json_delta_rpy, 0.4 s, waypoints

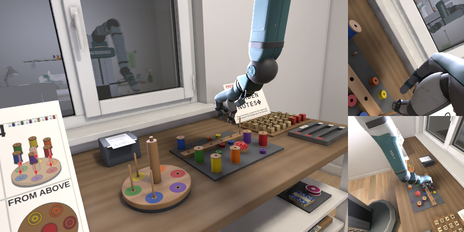R 654 -48 109, 28 -24 -93, 95 20 23, 6, tips 15 31 124, 16 62 125, 6 43 74. Base. Camera 97 427 323, 87 -42 -26, -45 -89 -9

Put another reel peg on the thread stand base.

{"arm": {"position": {"x": 16.5, "y": -34.6, "z": -4.6}, "rotation": {"roll": 0.0, "pitch": 0.0, "yaw": -2.8}, "thumb": {"thumb_x": 0.1, "thumb_y": -0.1, "thumb_z": 0.7}, "index": {"index_x": -0.1, "index_y": 0.1, "index_z": 0.0}, "middle": {"middle_x": 0.0, "middle_y": 0.1, "middle_z": 0.2}}}
